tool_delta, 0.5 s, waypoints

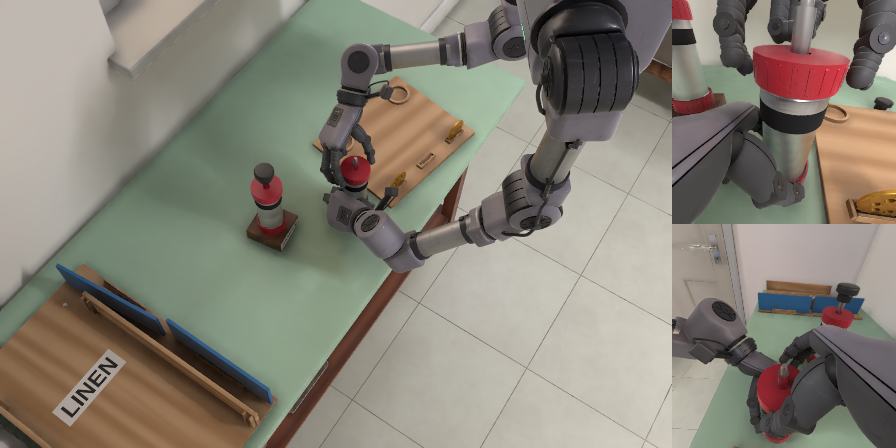R 33 1275 877, 32 87 -38, -77 0 -64, 70, tips 15 4 124, 24 89 125, 5 89 125, -11 40 66, -27 38 59. L 34 1399 881, 24 77 59, 92 0 -38, 54, tips 15 -12 124, 23 -80 126, 5 -82 125, -12 -43 56, -28 -40 51. Base. Camera 1419, 0 86 50, 100 1 0

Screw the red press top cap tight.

R500502498543500425489t500504500i500493500m500492500r500500499l500500500 L499501498448501562485t502472494i499515498m500514498r500500500l500500500 B500500500
